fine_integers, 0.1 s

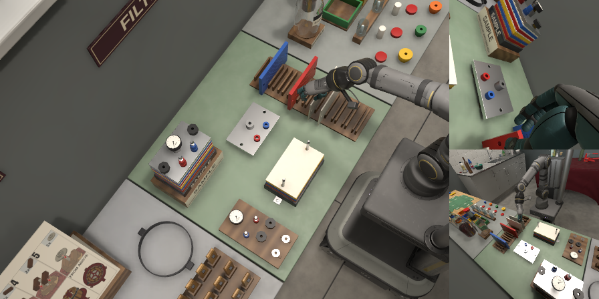R 473 21 958, 15 -10 -98, 85 52 8, 19, tips 13 24 104, 17 55 106, 3 56 105. Base. Camera 220 682 2215, 28 -28 -92, -83 -56 -8
47281,2124,95751,14640,25748,-128,1906,1307,2394,10419,1744,5523,10559,331,5596,10516,0,0,0

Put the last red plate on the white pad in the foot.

50994,-2385,95242,19350,23573,2575,1927,1350,2444,10455,1740,5517,10560,328,5602,10512,-12,9,1
